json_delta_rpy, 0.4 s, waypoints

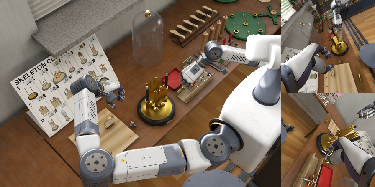R 425 -135 119, 22 8 -97, 2 100 8, 0, tips 15 39 123, 16 56 125, 7 45 63, -10 42 56, -22 42 51. L 504 233 285, -17 -5 -98, -26 96 0, 25, tips 15 -27 124, 24 -67 125, 7 -67 125, -10 -41 66, -22 -39 59. Base. Camera -87 645 1322, 43 -40 -81, -70 -71 -2

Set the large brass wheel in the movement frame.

{"right": {"position": {"x": -23.5, "y": 46.3, "z": 85.3}, "rotation": {"roll": 9.7, "pitch": -1.0, "yaw": -1.9}, "thumb": {"thumb_x": 1.0, "thumb_y": 8.7, "thumb_z": -3.2}, "index": {"index_x": 1.5, "index_y": -9.2, "index_z": -3.4}, "middle": {"middle_x": 0.0, "middle_y": 0.0, "middle_z": -0.1}, "ring": {"ring_x": -0.1, "ring_y": 0.2, "ring_z": -0.1}, "little": {"little_x": 0.4, "little_y": 0.0, "little_z": -0.1}}, "left": {"position": {"x": 0.0, "y": 0.1, "z": 0.0}, "thumb": {"thumb_x": 0.0, "thumb_y": -0.1, "thumb_z": 0.0}, "index": {"index_x": 0.0, "index_y": -0.8, "index_z": -0.1}, "middle": {"middle_x": -0.1, "middle_y": -0.6, "middle_z": 0.1}, "ring": {"ring_x": 0.0, "ring_y": 0.0, "ring_z": 0.1}, "little": {"little_x": 0.3, "little_y": 0.0, "little_z": 0.0}}}
